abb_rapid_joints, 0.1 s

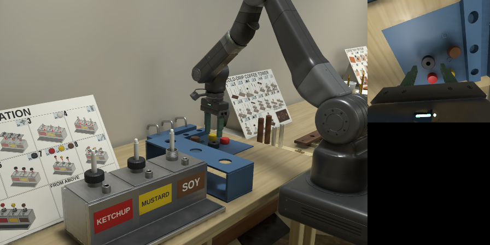R joints 4 48 83 0 48 -82, 579 -105 66, 0 0 -100, 98 -21 0, 60. Torso joints 438. Base. Camera -300 997 503, 66 -70 -28, -73 -69 1
MoveAbsJ [4.4,47.7,83.5,0.3,48.5,-82.3], vmax, fine, tool0;
g_MoveTo 59.9;
Set_torso [438.3];
Set_base [0.0,0.0,0.0];

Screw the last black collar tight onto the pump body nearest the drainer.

MoveAbsJ [4.9,47.9,83.2,0.4,48.7,-82.8], vmax, fine, tool0;
